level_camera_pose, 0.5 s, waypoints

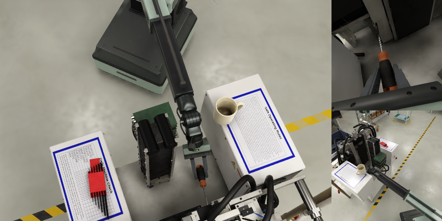R 192 1745 440, 20 67 -72, -98 14 -15, 33. Camera 2514, 2 92 39, 100 -2 0
R548936360520567428402514485033

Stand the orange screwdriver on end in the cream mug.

R548904360520567428402514485000
